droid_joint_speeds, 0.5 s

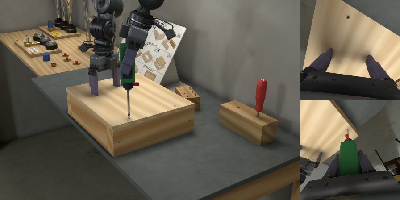R joints 84 61 -121 123 -60 -1 2, 259 -261 265, -29 19 -94, -58 -82 1, 46. L joints 60 1 -112 77 -61 -25 86, 330 -31 113, 0 0 -100, 98 19 0, 94. Torso joints 749. Base. Camera -329 -1126 612, 57 72 -40, 79 -62 0

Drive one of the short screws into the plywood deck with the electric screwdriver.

[-0.01, 0.00, 0.00, 0.00, 0.00, 0.00, 0.00, 0.61, 0.00, 0.00, 0.00, 0.00, 0.00, 0.00, 0.00, 0.00, 0.000, 0.000, 0.000, 0.000]
